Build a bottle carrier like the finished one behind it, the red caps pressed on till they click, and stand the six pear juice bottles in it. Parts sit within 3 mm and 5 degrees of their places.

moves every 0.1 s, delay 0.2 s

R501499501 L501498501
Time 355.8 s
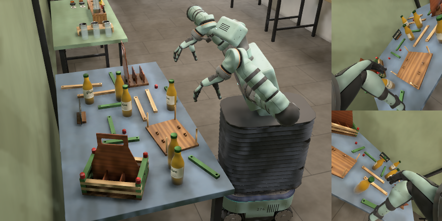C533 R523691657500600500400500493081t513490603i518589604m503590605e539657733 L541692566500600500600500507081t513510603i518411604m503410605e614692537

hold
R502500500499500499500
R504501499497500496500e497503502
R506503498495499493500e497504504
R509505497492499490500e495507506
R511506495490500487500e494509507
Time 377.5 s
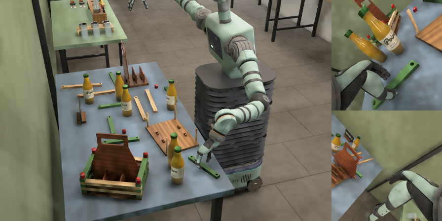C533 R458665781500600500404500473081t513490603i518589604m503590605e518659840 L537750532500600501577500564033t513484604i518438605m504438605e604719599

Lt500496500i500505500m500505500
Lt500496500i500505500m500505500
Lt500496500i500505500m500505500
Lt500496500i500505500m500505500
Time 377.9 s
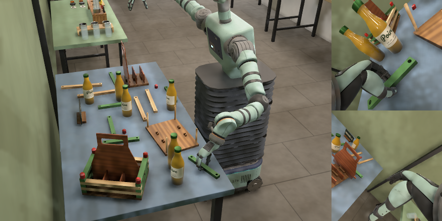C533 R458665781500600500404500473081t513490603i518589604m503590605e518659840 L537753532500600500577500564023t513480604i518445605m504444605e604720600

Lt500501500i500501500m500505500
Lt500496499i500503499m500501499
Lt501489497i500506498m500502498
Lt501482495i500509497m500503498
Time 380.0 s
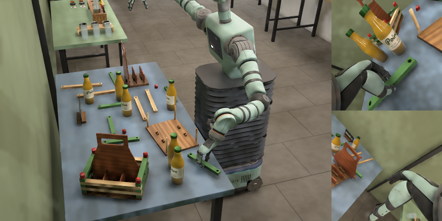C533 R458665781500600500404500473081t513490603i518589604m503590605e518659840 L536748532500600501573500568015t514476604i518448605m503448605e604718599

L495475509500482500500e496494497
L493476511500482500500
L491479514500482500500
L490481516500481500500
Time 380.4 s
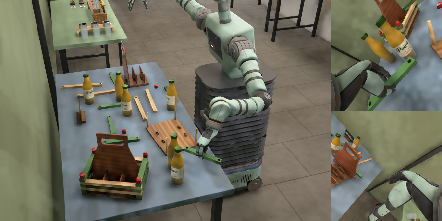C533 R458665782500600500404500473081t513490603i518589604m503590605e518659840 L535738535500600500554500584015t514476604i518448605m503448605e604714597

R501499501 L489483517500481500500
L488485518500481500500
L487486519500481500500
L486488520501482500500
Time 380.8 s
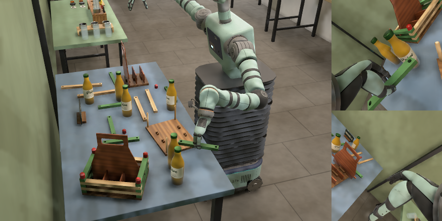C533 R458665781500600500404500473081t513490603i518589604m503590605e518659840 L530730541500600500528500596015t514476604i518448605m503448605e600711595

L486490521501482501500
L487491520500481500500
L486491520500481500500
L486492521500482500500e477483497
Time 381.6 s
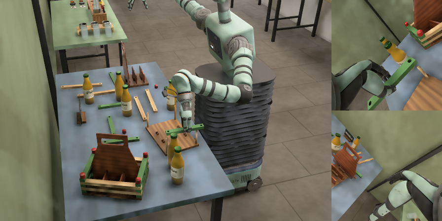C533 R458666782500600500404500473081t513490603i518589604m503590605e518659840 L517724558501600500473501596015t514476604i518448605m503448605e582701593

L500505503501495500500
L501500501
L501498501500500501500
hold
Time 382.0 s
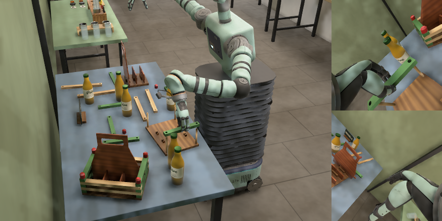C533 R458666782500600500404500473081t513490603i518589604m503590605e518659840 L515726562500600500459500591015t514476604i518448605m503448605e579695592

hold
hold
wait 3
L502501500499501500500
L502503500498502500500e502502500
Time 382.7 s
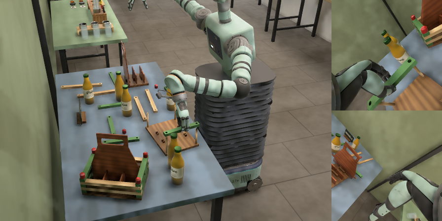C533 R458666782500600500404500473081t513490603i518589604m503590605e518659840 L515726562500600500459500591015t514476604i518448605m503448605e579695592

L502503500e501498499
L502503500e500499500
L501505501e499500500
L501506501e499501500
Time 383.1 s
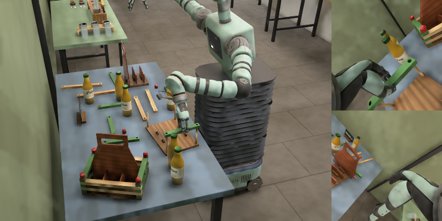C533 R458666782500600500404500473081t513490603i518589604m503590605e518659840 L515728561500600498461501592015t514476604i518448605m503448605e580695592

L501504501e499501500
Le498501501
hold
hold
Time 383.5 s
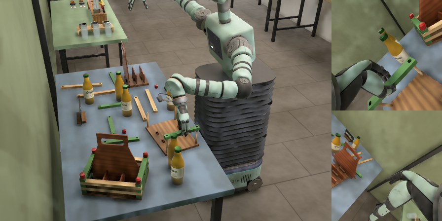C533 R458666782500600500404500473081t513490603i518589604m503590605e518660840 L515730562500600498461501592015t514476604i518448605m503448605e581695591

hold
hold
hold
L501499500
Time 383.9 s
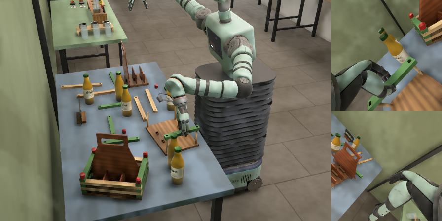C533 R458665782500600500404500473081t513490603i518589604m503590605e518659840 L515730562500600499461501592015t514476604i518448605m503448605e581695592

hold
hold
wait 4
L501509501
L501521501
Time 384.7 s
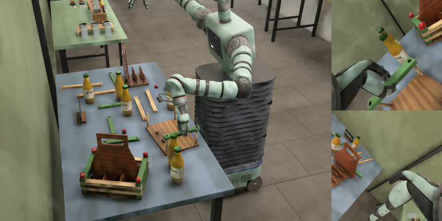C533 R458666782500600500404500473081t513490603i518589604m503590605e518659840 L515731561500600499461501592015t514476604i518448605m503448605e581695592

L501525500
L501524500
L501524501
L501523501
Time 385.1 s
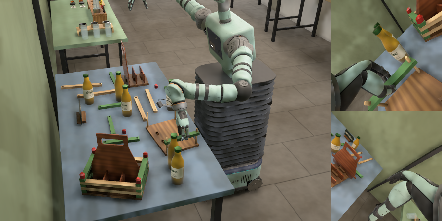C533 R458666782500600500404500473081t513490603i518589604m503590605e518659840 L515738561500600499461501592015t514476604i518448605m503448605e581699592

L501517501
L501511501
hold
hold
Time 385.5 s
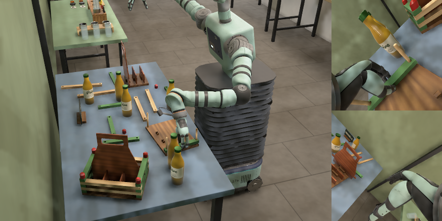C533 R458666782500600500404500473081t513490603i518589604m503590605e518659840 L515749561500600499461501592015t514476604i518448605m503448605e581704594

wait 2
Lt501492498i500505499m500503499
Lt501500500i500501500m500501500
Lt500501500i500499500m500499500
Lt500501500i500498500m500498500
Lt500502500i500498500m500497500
Lt500502500i500497500m500497500
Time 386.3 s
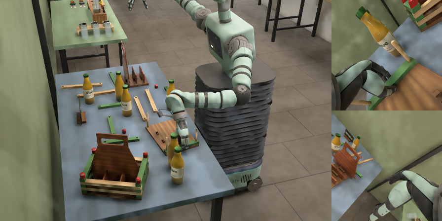C533 R458666782500600500404500473081t513490603i518589604m503590605e518659840 L515750562500600498461501592017t514477604i519447606m503448605e581705594

Lt499508500i500491500m500491500
Lt499507500
Lt499504500i499494500
hold
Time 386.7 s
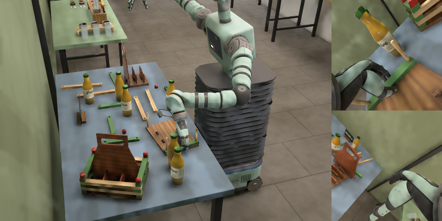C533 R458666782500600500404500473081t513490603i518589604m503590605e518659840 L515750562500600499461501592024t514480604i519443606m503443605e581705594

R502499499t500502501i500498501m500497500 L501496500
R505500493t500508501i500492501m500492500 L501489501
R509502484t500511501i500489501m500488500 L501481501500501500500
R513509474t500512500i500488500m500488500 L501479502500506500500e503495498
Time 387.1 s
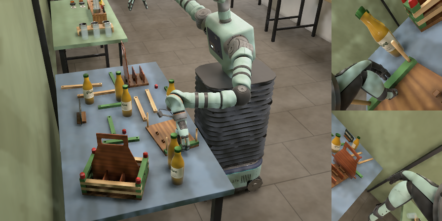C533 R458666781500600500404500473081t513490603i518589604m503589605e518659840 L515750561500600499461501592034t513484604i518437606m503437605e581705594

R517518466500499500500t500512500i500489500m500488500 L501480503500510500500
R519524460i500494500 L500478507500514500500
R520527458t500509500i500494500m500496500 L500475512501517500500
R521528459499499500500t500503500i500499500 L500476517501519500500
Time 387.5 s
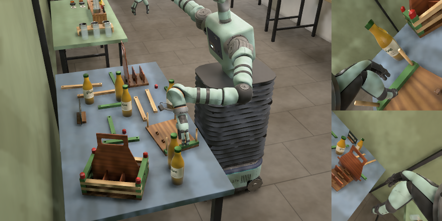C533 R464672768500600501404500472056t513505604i518573605m503574605e511661836 L515741563500600498471502596034t513484604i518437606m503437605e584700592

R521529460t500503500i500499500m500499500 L499478521500519500500
R520529459t501513498i500492499m500494499 L499481524500519500500
R519529459500499499500t500501500i500498500m500498500 L499483525501519500500
R519530459t500505500i500496500m500497500e470512464 L499484525501519500500
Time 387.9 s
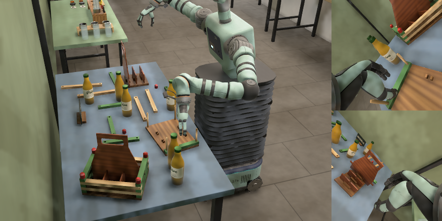C533 R472683752499600501404500471048t513510604i518570605m503571605e503663829 L515732569499600499496501600034t513484604i518437606m503437605e589696591

R520530459499499500500t499494500i500502500m500500501 L498486526501518500500e505500500
R520529460t500496500 L498488527501518499500e503502500
R520529460499499500500 L499491526501517499500e503503500
R520530460 L500498520501515500500
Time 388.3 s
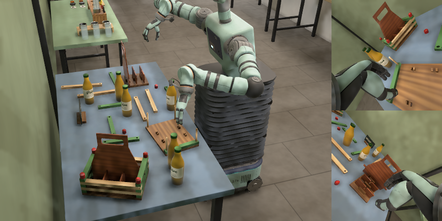C533 R480697733500600501405500470040t513515604i518566605m504568605e491666813 L514726580499600499525501597034t513484604i518437606m503437605e593693591

R520530460499499500500 L500504513501512500500
R520530460 L500503507500506500500
R520530460499499500500e493521451
R519531461e498525451
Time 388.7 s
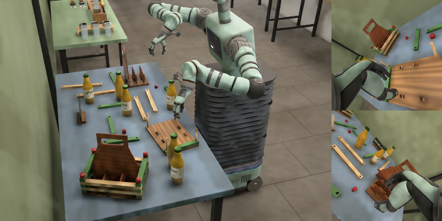C533 R488711715500600500405500469044t513511604i518568605m504568606e483670792 L513725589500600500546500589034t513484604i518437606m503437605e595696591

R518531462499499500500e502525454 L501498501
R518530464e505526458
R516528467500499499500
R513525472
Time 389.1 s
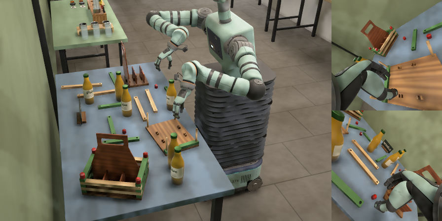C533 R497725697499600500405500468044t513511604i518568605m504568606e482679769 L513726589500600500547500588034t513484604i518437606m503437605e595696591

R511523477499499500500
R509521484
R505518490
R502510496
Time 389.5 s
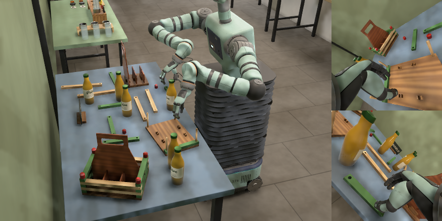C533 R503737684500600501406500467044t513511604i518568605m504568606e485688755 L513726589500600500547500588034t513484604i518437606m503437605e595696591

hold
hold
hold
hold
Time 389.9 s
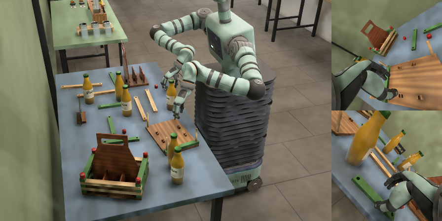C533 R504743681500600500406500466044t513511604i518568605m504568606e487692752 L513726589500600500547500588034t513484604i518437606m503437605e595696591

hold
hold
R500498502
hold
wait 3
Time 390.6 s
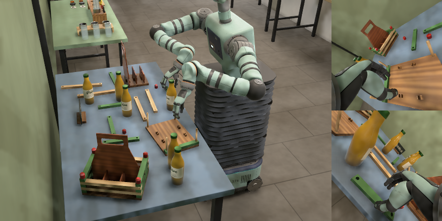C533 R504743681500600500406500467044t513511604i518568605m504568606e487692752 L513726589500600500547500588034t513484604i518437606m503437605e595696591

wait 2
R501507501t500505500i500495500m500494499
R501515502
R500517502t500505500i500495500
R500516502t500504500i500496500m500495500
R501513501t500504500i500496500m500496500e503515501
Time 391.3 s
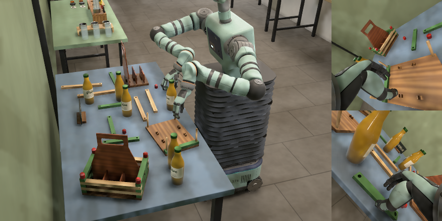C533 R504747681500600500406500467036t513515604i518564605m504563605e487695752 L513726589500600500547500588034t513484604i518437606m503437605e595696591

R502508501i500496500m500496500
R501503501t500503500i500496500m500495500
Rt499504500i500496500
Ri500496500m500496500
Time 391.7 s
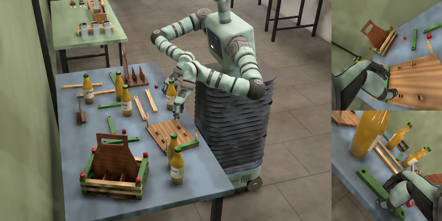C533 R504753681500600500406500467028t513519604i518559605m504558605e488700753 L513726589500600500547500588034t513484604i518437606m503437605e595696591

Rt500504500i500496500m500495500
Rt500504500i500496500
Rt500504500i500496500m500495500
Rt500499500i500496500m500501500
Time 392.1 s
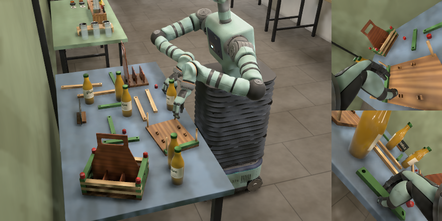C533 R504753681500600500406500467019t513522604i518554605m504553605e488700753 L513726589500600500547500588034t513484604i518437606m503437605e595696591

Rt500503499i500499499m500499499
Rt501510497i500496498m500497498
Rt502517495i500493497m500495498
Rt503517495i500491497m500494498
hold
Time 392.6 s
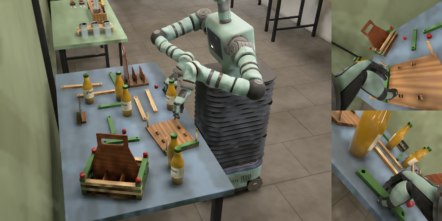C533 R504753681500600500406500467017t513523604i518552605m504552605e488700753 L513726589500600500547500588034t513484604i518437606m503437605e595696591

Rt502515496
hold
Rt500515495
hold
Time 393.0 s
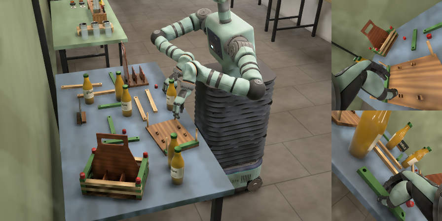C533 R504753681500600500406500467015t514524604i518552605m503552605e488700753 L513726589500600500547500588034t513484604i518437606m503437605e595696591

hold
hold
hold
hold
